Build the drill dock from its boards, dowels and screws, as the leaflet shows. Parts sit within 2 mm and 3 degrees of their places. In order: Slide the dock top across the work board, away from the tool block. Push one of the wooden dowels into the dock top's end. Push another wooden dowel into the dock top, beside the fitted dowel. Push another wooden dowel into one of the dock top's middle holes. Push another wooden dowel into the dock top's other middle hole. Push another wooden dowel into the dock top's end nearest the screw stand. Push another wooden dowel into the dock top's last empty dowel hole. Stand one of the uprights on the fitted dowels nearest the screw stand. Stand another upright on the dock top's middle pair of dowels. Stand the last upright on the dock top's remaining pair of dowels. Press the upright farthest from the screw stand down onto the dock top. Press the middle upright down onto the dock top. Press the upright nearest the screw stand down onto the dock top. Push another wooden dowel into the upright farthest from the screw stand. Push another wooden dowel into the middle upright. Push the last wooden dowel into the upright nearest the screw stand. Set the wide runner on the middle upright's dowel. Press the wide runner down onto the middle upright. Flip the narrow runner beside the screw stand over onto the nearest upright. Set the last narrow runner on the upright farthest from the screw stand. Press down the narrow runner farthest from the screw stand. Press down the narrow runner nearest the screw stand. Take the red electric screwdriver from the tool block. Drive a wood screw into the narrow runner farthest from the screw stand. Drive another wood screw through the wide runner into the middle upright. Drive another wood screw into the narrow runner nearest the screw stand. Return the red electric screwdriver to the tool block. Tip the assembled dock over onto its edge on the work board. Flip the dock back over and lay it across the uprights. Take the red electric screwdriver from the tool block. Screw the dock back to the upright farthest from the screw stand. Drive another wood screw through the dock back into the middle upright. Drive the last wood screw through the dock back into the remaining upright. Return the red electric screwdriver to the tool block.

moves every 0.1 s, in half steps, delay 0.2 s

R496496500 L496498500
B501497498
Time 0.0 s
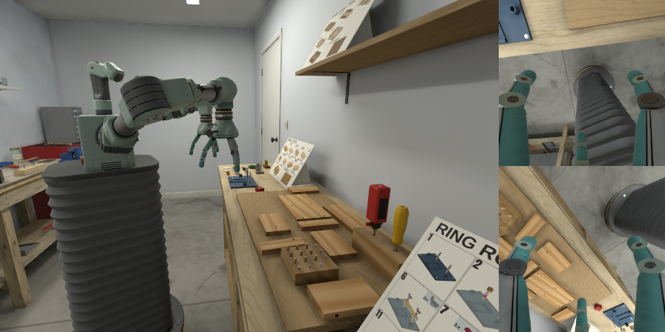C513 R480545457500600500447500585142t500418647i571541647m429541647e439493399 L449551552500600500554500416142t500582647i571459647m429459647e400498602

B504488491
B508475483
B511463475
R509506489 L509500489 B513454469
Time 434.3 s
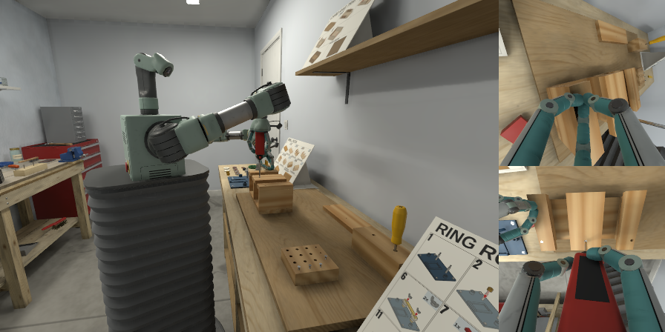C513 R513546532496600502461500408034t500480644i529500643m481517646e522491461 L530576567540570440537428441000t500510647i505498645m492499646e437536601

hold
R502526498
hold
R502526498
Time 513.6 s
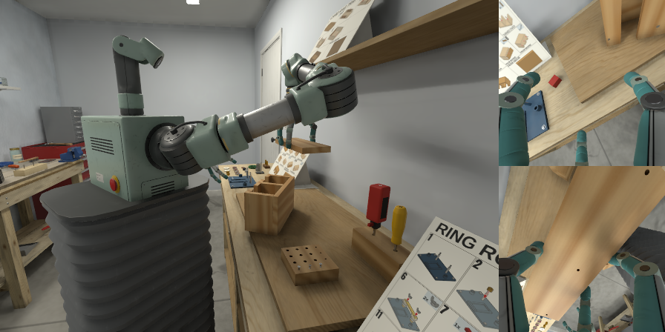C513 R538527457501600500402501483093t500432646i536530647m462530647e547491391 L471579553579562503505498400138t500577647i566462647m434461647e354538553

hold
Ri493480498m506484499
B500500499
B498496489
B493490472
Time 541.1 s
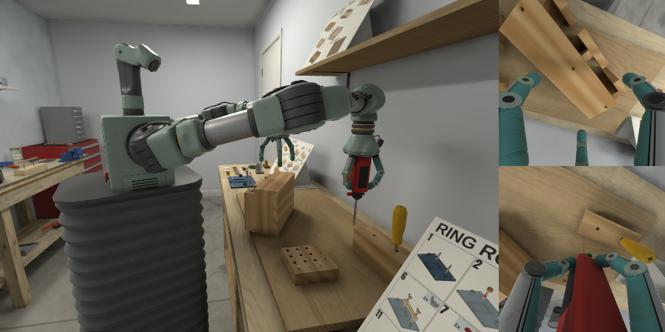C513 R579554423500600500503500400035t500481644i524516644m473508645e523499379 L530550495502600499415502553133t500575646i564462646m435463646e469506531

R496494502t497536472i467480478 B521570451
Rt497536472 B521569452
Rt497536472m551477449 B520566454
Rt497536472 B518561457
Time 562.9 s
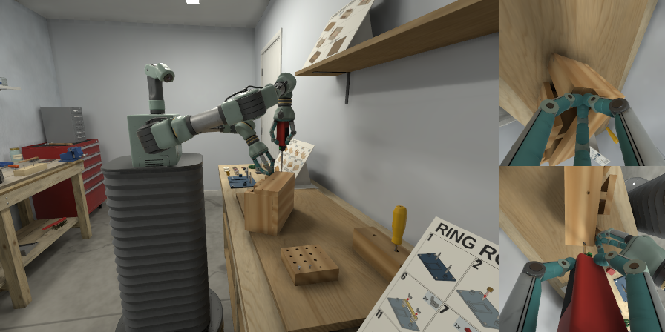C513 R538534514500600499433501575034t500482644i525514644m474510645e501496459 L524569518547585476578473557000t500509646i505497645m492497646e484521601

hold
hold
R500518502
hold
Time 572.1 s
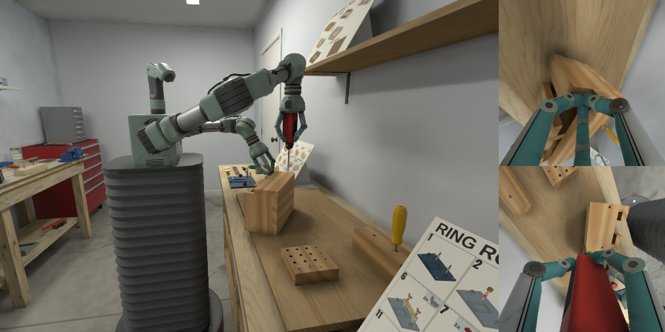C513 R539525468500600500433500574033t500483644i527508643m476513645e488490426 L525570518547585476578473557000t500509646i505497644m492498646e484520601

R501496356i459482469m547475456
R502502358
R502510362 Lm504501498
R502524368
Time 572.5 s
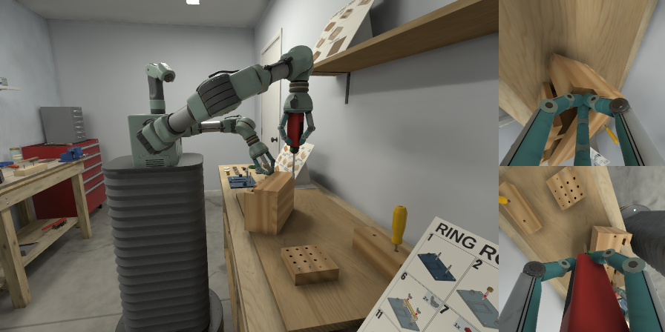C513 R540525444500600500433500575033t500483644i527508643m476513645e480490415 L525570518547585476578473557000t500509646i505498644m492498646e484521601

R499540374
R498558384
R500576390
R500590396
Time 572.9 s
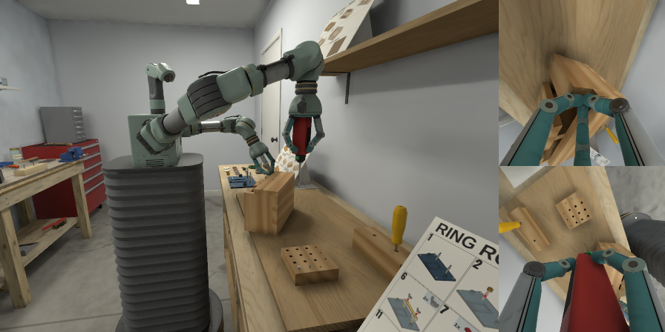C513 R540528422500600501433500574033t500483644i527508643m476513645e474492408 L525570518547585476578473557000t500509646i505498644m492497646e484521601

R499598400
R499602404500500500500
R499602408
R497600426
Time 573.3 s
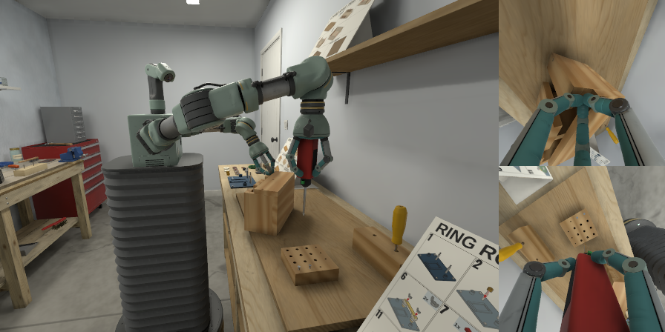C513 R540542405500600500433500574033t500483644i527508643m476513645e471501402 L525570518547585476578473557000t500509646i505498644m492497646e484521601

R498592446
R496562470
R497532488
hold
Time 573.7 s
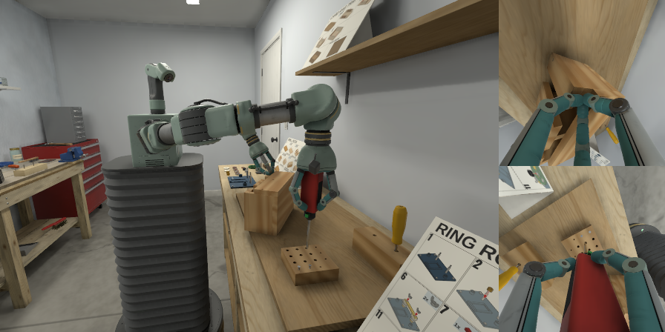C513 R540559391500600501433499574033t500483644i527508643m476513645e470509399 L525570518547585476578473557000t500509646i505498644m492497646e484521601

Lt500498499i499499500
hold
hold
hold
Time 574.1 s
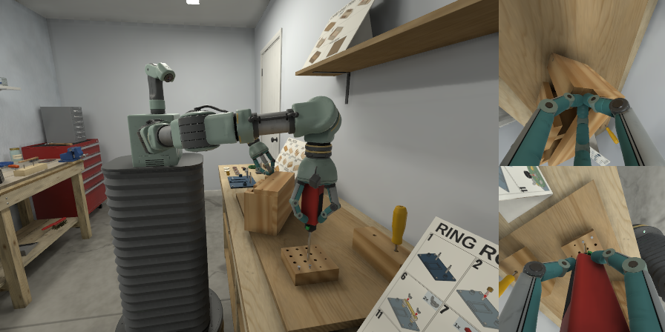C513 R540564389500600500433500574033t500483644i527508643m476513645e470512398 L525570518547585476578473557000t500509646i505497644m492497646e484521601

hold
hold
R498492504
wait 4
R500496500
R502498498500500498500
R502498498
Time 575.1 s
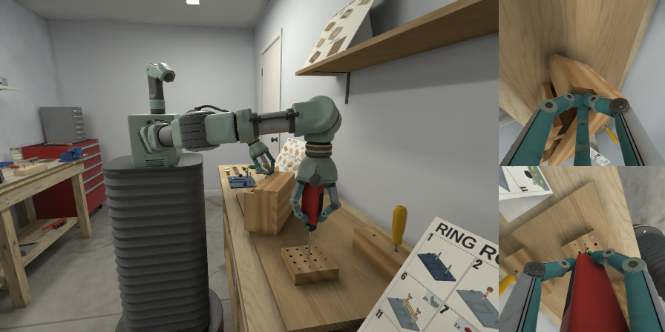C513 R540564390500600500433500574033t500483644i527508643m476513645e470512398 L525570518547585476578473557000t500509646i505497644m492497646e484521601

hold
hold
Li500499500
hold
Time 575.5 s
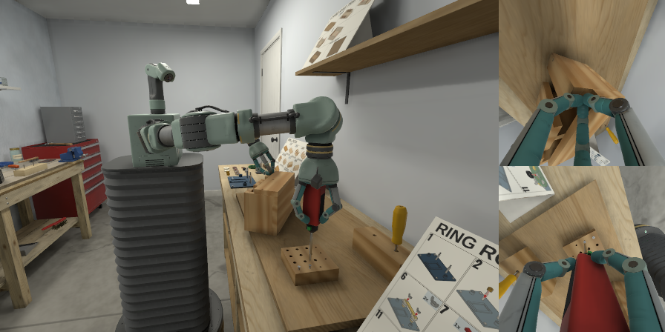C513 R541564389501600500433500574033t500483644i527508643m476513645e470512399 L525570518547585476578473557000t500509646i505497644m492497646e484521601

hold
R498502504498500500500
R498510504
R498518504
R496518502
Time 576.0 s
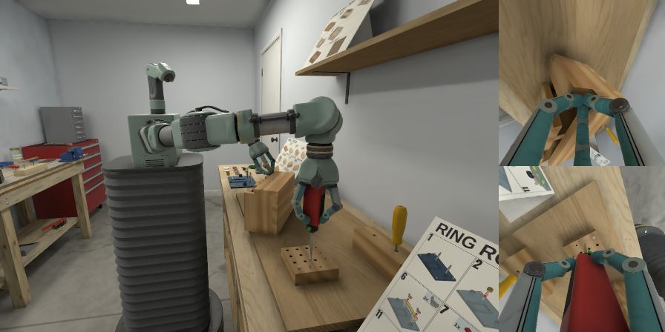C513 R541564389501600500433500574033t500483644i527508643m476513645e470512399 L525570518547585476578473557000t500509646i505497644m492497646e484521601

R496512502
hold
hold
Lt500504501i507496503m498499501
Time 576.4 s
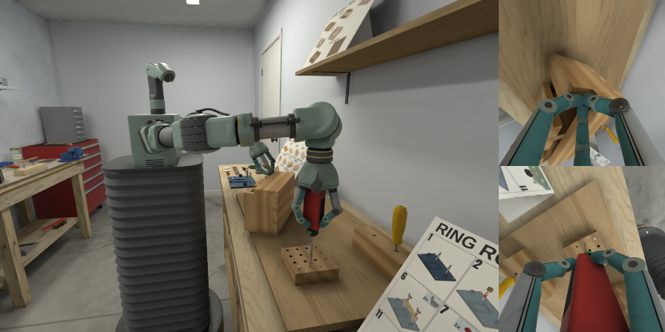C513 R541567389501600500433501574033t500483644i527508643m476513645e470513398 L525570518547585476578473557000t500509646i505497644m492497646e484521601

Lt500502501i505496503m499499501
R498498502 Li505496503
R496484502
R496466502 Lt500498500i504497503m502501500
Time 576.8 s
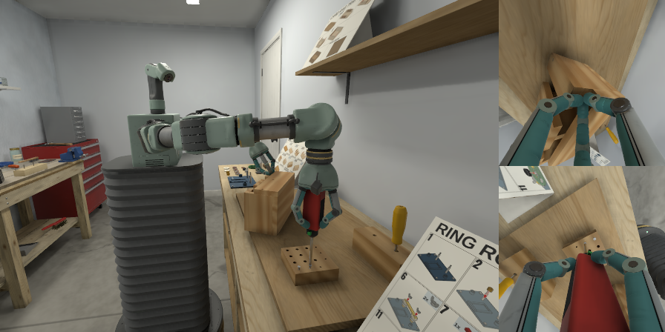C513 R541567389501600500433501574033t500483644i527508643m476513645e470514398 L525570518547585476578473557002t500512646i506497644m491497647e484521601

R496444502 Lt500497500m503501500
R498430504 Lt500494496i498500498m509504494
R498432504 Lt500478484i478512480m528515474
R496442504 Lt500472478i472515471m534519464
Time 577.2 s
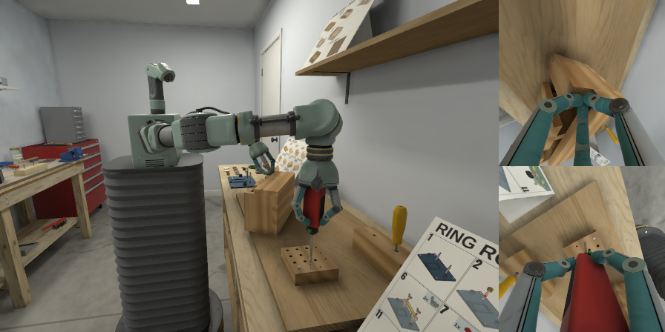C513 R541564389501600500433501574033t500483644i527508643m476513645e471512399 L525570518547585476578473557001t500510647i506497644m492497647e484521601

R496462504 Lt500480486i479512481m526515476
Lt500487491i486508489m519511484
Lt500493496i494504496m511506492
Lt500499499i502500501m503502497
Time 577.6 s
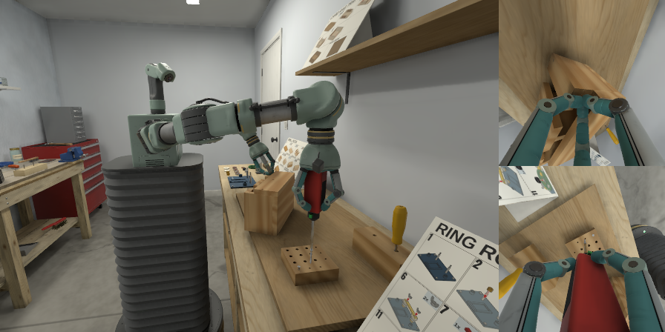C513 R542555389501600500433501574033t500483644i527508643m476513645e471507400 L525570518547585476578474557000t500507644i504498641m494498644e484521601

Lt500502501i506497503m499500500
Lt500502500
hold
Lt500493495i496503497m510505493
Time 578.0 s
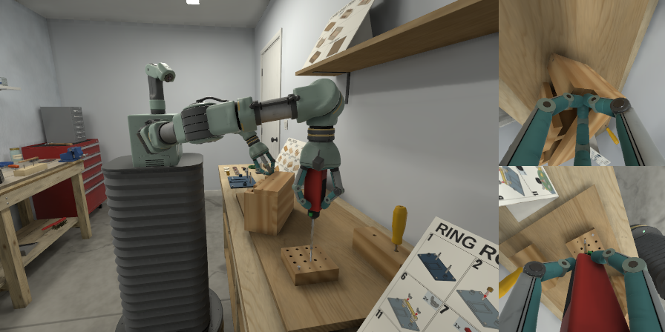C513 R542555389501600500433501574033t500483644i527508643m476513645e471507400 L525570518547585476578473557000t500510645i506498642m492498645e484521601

Lt500476484i478513479m528516474
R496490504 Lt500471479i472516470m533518464
R493478514500496500500 Lt500479485i479512480m526515475
R492458525500494500500 Lt500485490i486509488m520511483
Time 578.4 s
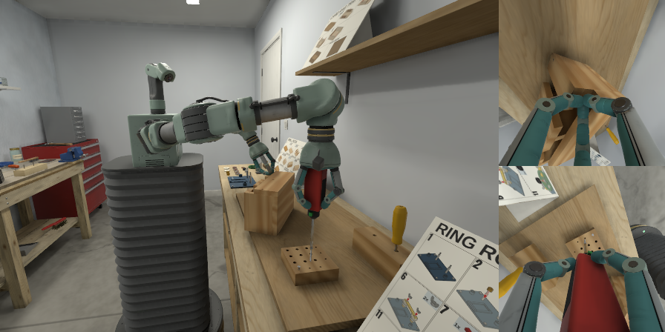C513 R542555389501600500433501574033t500483644i527508643m476513645e471507400 L525570518547585476578474557000t500508643i505498641m494499643e484521601

R489430545500488500500 Lt500492495i493505495m513506491
R486404561500484500500 Lt500498499i500501500m505502497
R485388571500480500500 Lt500504502i507497504m498498502
R482380577500478502500 Lm498498502
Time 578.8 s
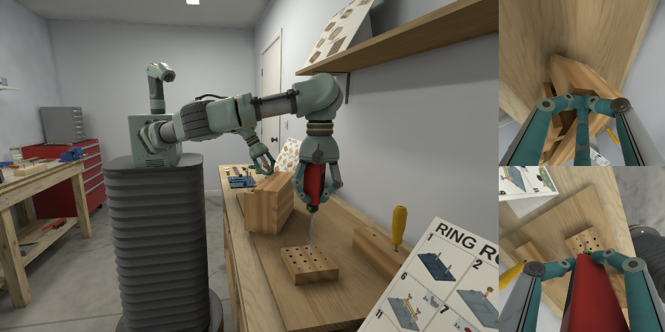C513 R541550392501600500431501573033t500483644i527508643m476513645e471505401 L525570518547585476578473557000t500507643i505498640m494498643e484521601

R482380583500476502500 Lm499498501
R481384589500474502500 Lt500493496i496503498m510504494
R481400595500470500500 Lt500476484i477514480m529516474
R479418601500464500500 Lt500466470i465520458m538522451
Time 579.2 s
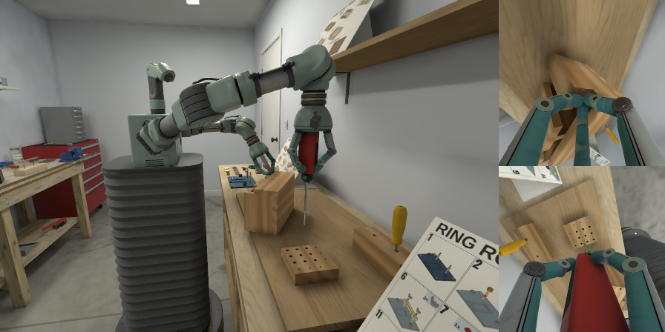C513 R539533403501600500423501564033t500483644i527508643m476513645e471495404 L525570518547585476578473557002t500511645i507497642m492496645e484521601

R478442607500460500500 Lt500471476i469518465m534519459
R476464613500454502500 Lt500477482i474515475m529516470
R475480621500450502500 Lt500483487i480511482m523513478
R474490630502444502500 Lt500488492i486508489m517509486
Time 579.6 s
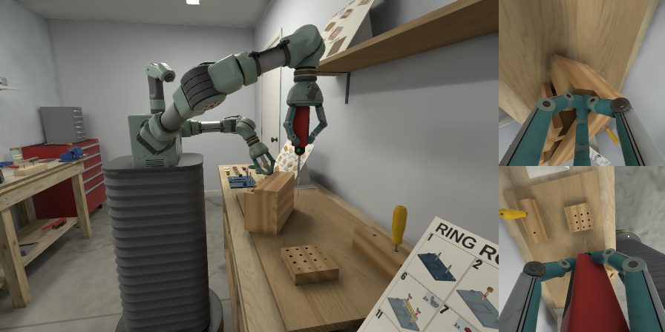C513 R537519419501600500413501549033t500483644i527508643m476513645e471486409 L525570518547585476578474557000t500507642i505499640m496498642e484521601

R474494634502442500500 Lt500494496i493504495m510504493
R472496636502442500500 Lt500500499i501500500m503500498
R472494636502444500500e537500543 Lt500505501i507497504m496497502
R472494636500444500500 Lm497497502
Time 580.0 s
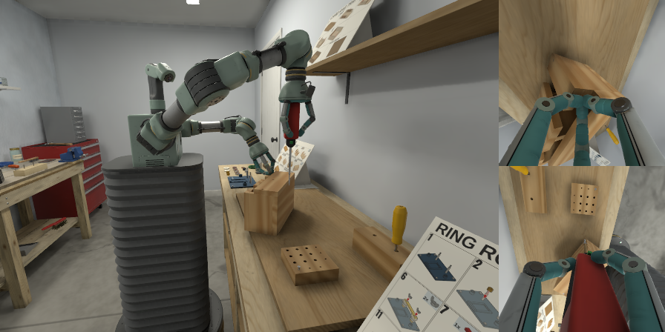C513 R534517438500600500402500521033t500483644i527508643m476513645e473484413 L525570518547585476578473557000t500508642i506498640m495498643e484521601

R472494638500448500500 Lt500502501
R472496638500452500500 Lt500485492i486508490m519510486
R472496636502456500500 Lt500470479i470517470m535520464
R472500630502460500500 Lt500466470i464520455m538522449
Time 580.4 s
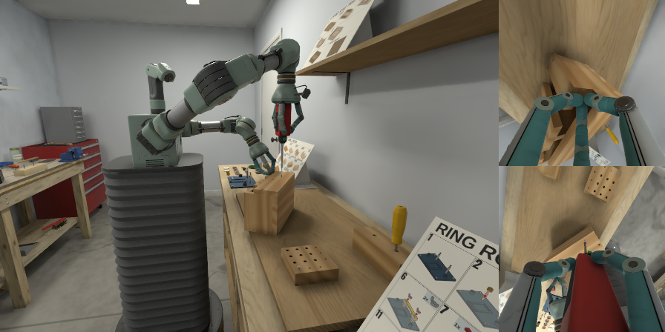C513 R531517460500600500400500490033t500483644i527508643m476513645e479483419 L525570518547585476578473557004t500512643i508498641m492495645e484521601

R478516605502468500500 Lt500472476i468517464m533520460
R482530575502478500500i459482469m547476456 Lt500477482i472514473m527517470
R489530541 Lt500482487i477510481m521515478
Lt500488491i483506487m515511485
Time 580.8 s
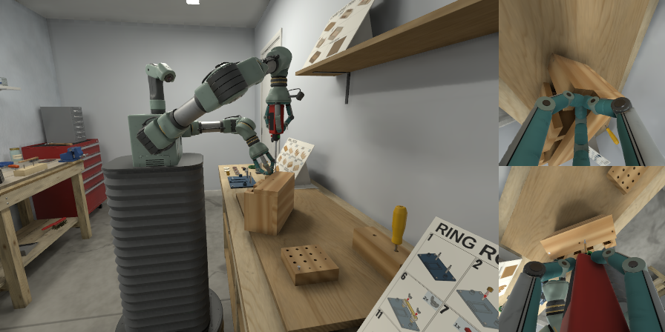C513 R528518481500600500405500468033t500483644i527508643m476513645e485482429 L525570518547585476578474557000t500507641i507500640m498497641e484521601

Lt500494495i490502494m509508492
Lt500499499i497498500m502504498
Lt500505503i505494505m495499503
Lt500505503i505494505m494499503
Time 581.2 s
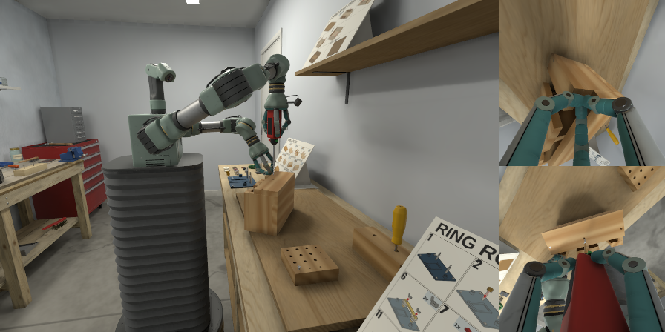C513 R527522486500600501407500463033t500483644i527508643m477513645e488485431 L525570518547585476578473557000t500508641i507500640m496497642e484521601

Lm496499502
Lt500493497i495501498m508505495
Lt500476484i476512480m529516475
Lt500465471i465519458m538521453
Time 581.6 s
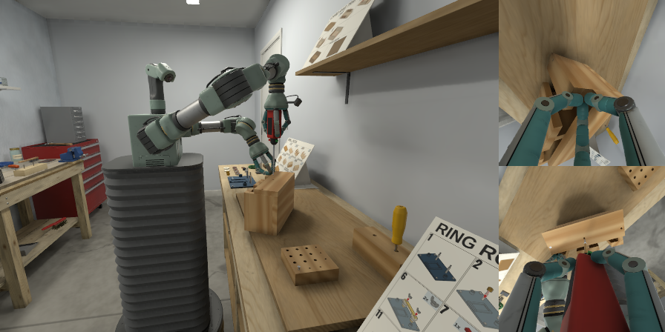C513 R527522486500600501407501463033t500483644i527508643m477513645e488485431 L525570518547585476578473557005t500513644i508498642m491496644e484521601

Lt500470475i468517462m534519458
Lt500476481i473515472m530516468
Lt500481486i479512480m524513477
Lt500487491i485509487m518510484
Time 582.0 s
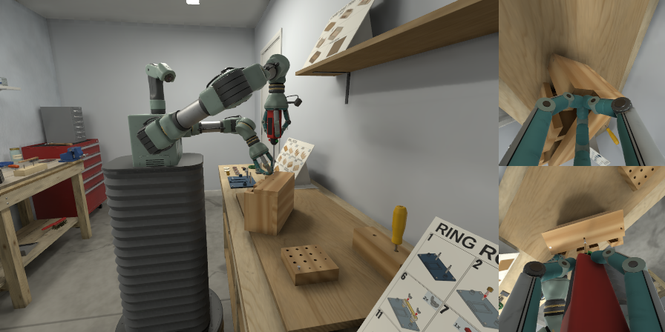C513 R527522486500600501407500463033t500483644i527508643m477513645e488485431 L525570518547585476578473557000t500507641i505499640m496499641e484521601

Lt500493495i491505493m512506491
Lt500499498i499501499m505502497
Lt500505502i506497504m497497503
Lt500505502i507496504m496497503
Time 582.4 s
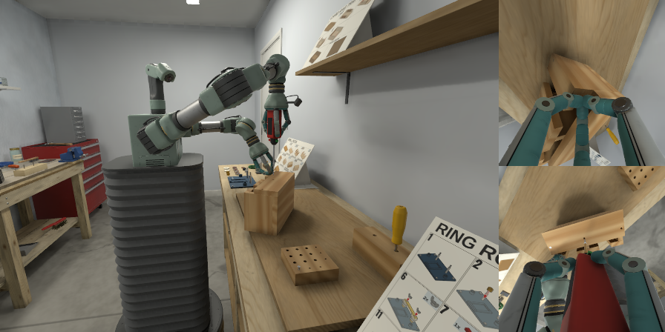C513 R527522486500600501407501463033t500483644i527508643m477513645e488485431 L525570518547585476578473557000t500508642i506499640m495498642e484521601

Li506497504
Lt500487493i488507492m516509488
Lt500470480i471516472m534519466
Lt500465470i464520454m538522449
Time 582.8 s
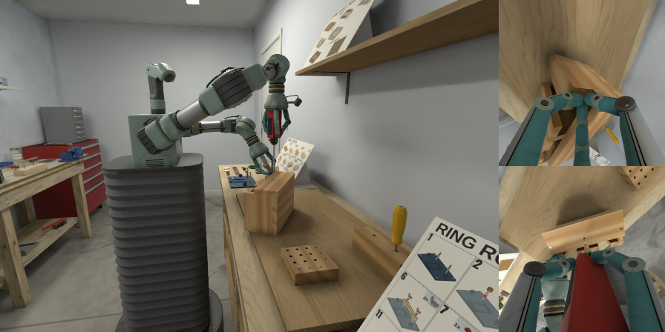C513 R527522486500600501407501463033t500483644i527508643m477513645e488485431 L525570518547585476578473557005t500513644i508498641m492496645e484521601

Lt500471476i468518463m533519459
Lt500477481i472515472m528517468
Lt500482486i478511480m523513477
Lt500488491i483507487m517510485
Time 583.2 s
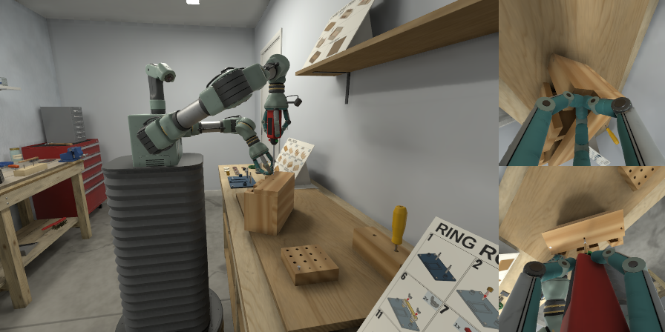C513 R527522486500600501407500463033t500483644i527508643m477513645e488485431 L525570518547585476578474557000t500507641i506500640m497498641e484521601

Lt500493495i490503493m510507491
Lt500499499i497500499m503503497
Lt500505502i505496504m496499502
Lt500506503i506495505m495498504
hold
R496502504 Lt500490495i491503495m512507492
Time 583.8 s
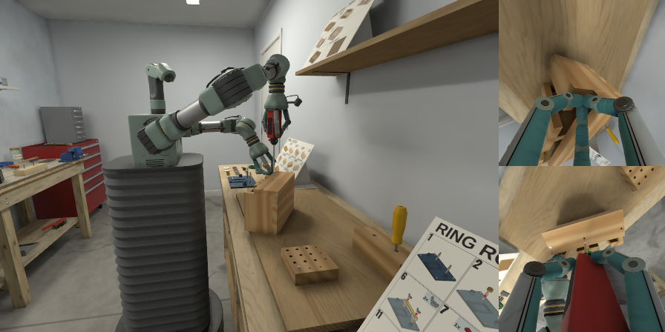C513 R527522486500600501407501463033t500483644i527508643m477513645e488485431 L525570518547585476578473557000t500510642i507499640m494497642e484521601

R498508506 Lt500473482i473514476m532518470
R498514506 Lt500463469i463520454m539522448
R498516506 Lt500470475i467518461m535520456
R496514504 Lt500475480i472515470m530517466
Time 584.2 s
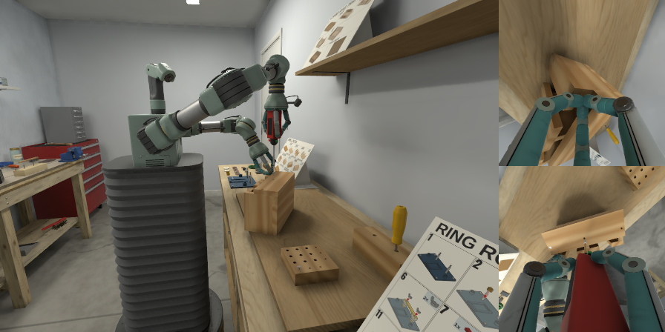C513 R527523486500600501407501463033t500483644i527508643m477513645e488485431 L525570518547585476578474557000t500508641i506499640m495498642e484521601

R496512504 Lt500481485i477512478m525514474
R496510502 Lt500486490i482508485m520511482
R496510502 Lt500492494i489505492m513507489
R496508502 Lt500498498i496501498m506503496
